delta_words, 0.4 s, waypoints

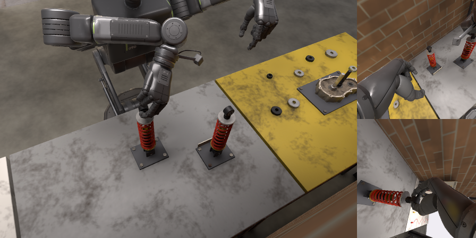R -77 564 438, -57 82 -10, 18 0 -98, 12, tips 12 32 124, 24 58 125, 6 60 125, -10 43 56, -22 42 51. L 230 483 661, -25 97 -6, -25 0 97, 33, tips 15 -14 125, 15 -79 125, 6 -44 74, -10 -40 66, -22 -39 59. Base. Camera 831, 3 81 58, 100 -3 0

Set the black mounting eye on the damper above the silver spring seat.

R down 3 cw 25 close 12t509522493i498489496m500490496r500500500l500500500 L up 1 near 1 tipaway 0 open 1t500500500i500500500m500500500r500500500l501500500 B500500500
